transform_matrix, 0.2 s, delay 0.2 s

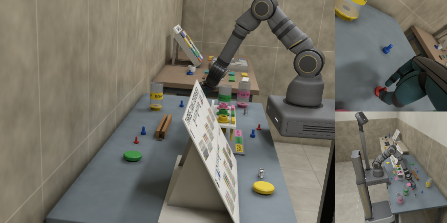R 436 -242 29, 0 0 -100, 42 -91 0, 6, tips 12 25 104, 13 51 106, 5 36 62. Base. Camera 528 1551 539, 3 -96 -29, -100 -5 6
matrix: 0.908 0.418 -0.003 0.436 0.418 -0.908 0.000 -0.242 -0.003 -0.002 -1.000 0.029; gripper: 0.006; thumb: 0.012 0.025 0.104; index: 0.013 0.051 0.106; middle: 0.005 0.036 0.062
base: 0.000 0.000 0.000

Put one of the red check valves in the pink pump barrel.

matrix: 0.908 0.419 -0.003 0.436 0.419 -0.908 0.000 -0.242 -0.003 -0.001 -1.000 0.027; gripper: 0.000; thumb: 0.013 0.030 0.105; index: 0.014 0.042 0.106; middle: 0.005 0.037 0.062
